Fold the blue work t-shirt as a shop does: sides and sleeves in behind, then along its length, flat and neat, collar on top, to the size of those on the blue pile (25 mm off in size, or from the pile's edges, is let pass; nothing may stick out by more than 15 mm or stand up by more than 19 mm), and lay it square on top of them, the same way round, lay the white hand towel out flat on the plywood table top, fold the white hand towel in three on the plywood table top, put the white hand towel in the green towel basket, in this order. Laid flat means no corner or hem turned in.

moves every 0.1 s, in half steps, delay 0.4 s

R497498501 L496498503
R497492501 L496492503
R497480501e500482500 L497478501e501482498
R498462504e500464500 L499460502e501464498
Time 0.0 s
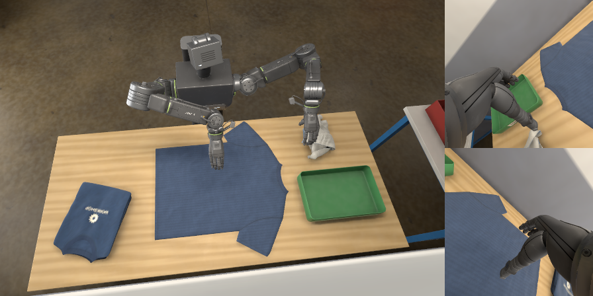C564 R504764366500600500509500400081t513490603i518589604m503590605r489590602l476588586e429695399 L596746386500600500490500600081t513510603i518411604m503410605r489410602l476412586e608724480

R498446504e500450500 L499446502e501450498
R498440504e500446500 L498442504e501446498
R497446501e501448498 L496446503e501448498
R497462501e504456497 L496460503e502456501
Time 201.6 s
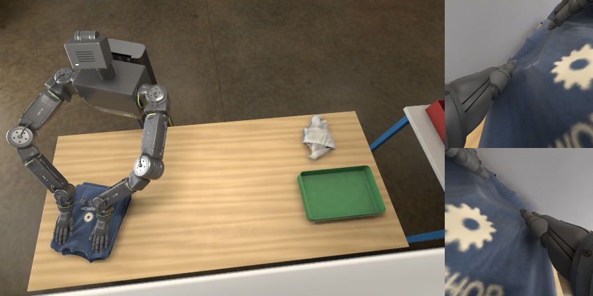C564 R325824300497599487478486403025t546587563i522621581m504629584r485622582l467604570e296741381 L364824292497599487522514597025t546413562i522379581m504371585r485378581l467397572e430745347

R495480475e512506495 L495482475i500500499
R497454480e498488499 L497456480
R498430492e486464501 L501430489m500499499
R497416519503500499500m500501499 L512416516503500499500i500499500m500499498
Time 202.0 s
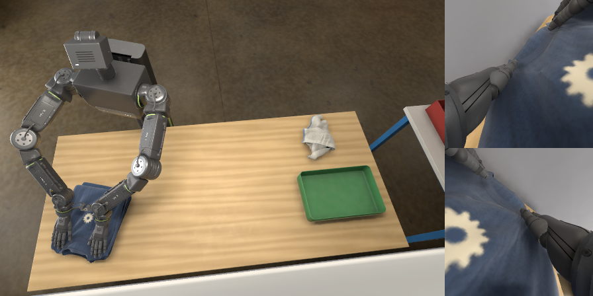C564 R324825295497599487478486403025t546587563i522621581m504629585r485622582l467604570e299743379 L363825287497599487522513597025t546413562i522379581m503371585r485378581l467397572e427747348

R494414549507500499500 L523414542507500499500i500500501
R495416570510500498500 L532416560510500498500
R494418576513500498500m500501499 L534418568513500498500i500501501m500499498e562432494
R493420578514500496500 L536420569513500498500i500499499m500499498
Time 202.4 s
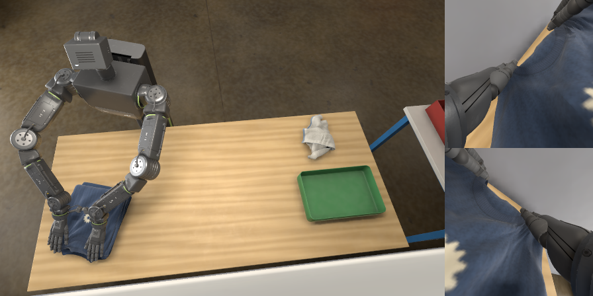C564 R323815293497599487478487403025t546587563i522621581m504629586r485622582l467604570e297738380 L363815284497599487522513597026t546413562i523379580m503370585r485378581l467397572e429742347

R493420578514500496500 L538420570514500496500i500499499m500499499
R495420579513500498500e455438546 L538420570514500496500i500501500m500498497
R494424576513500498500e463442544 L535424566514500496500i500501501
R496446554 L525446547
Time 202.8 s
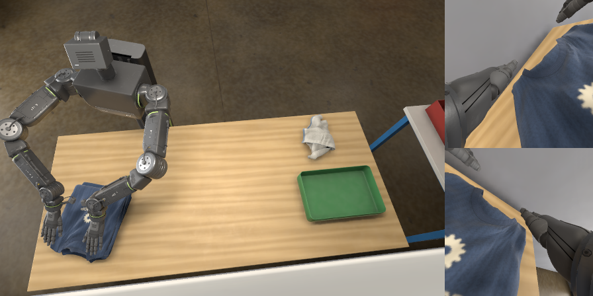C564 R322802304498600492478492403026t546587563i522621581m504630584r485622582l467604570e287726386 L368802294498600493522508597024t546413562i522379581m503373588r485378581l467397572e440731346

R497470530 L515470526
R501490512 Lm500498497
hold
hold
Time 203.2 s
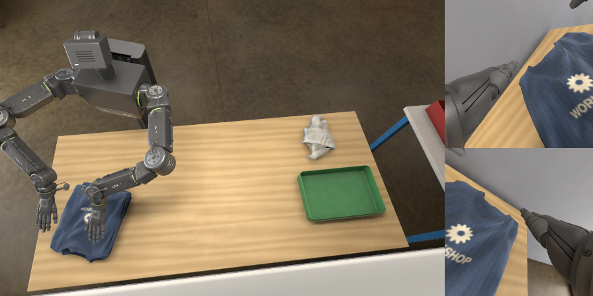C564 R321790315500600498478498402026t546587563i522621582m504631584r485622582l467604570e280717394 L373791304500600498522502598024t546413562i522380581m503373588r485378581l467397572e450723347

hold
Lt503502501i500501501m500498497
Lt516516510i498508509m500503503r500502502
Lt518540526i497519517m500515511r501509509l501502503
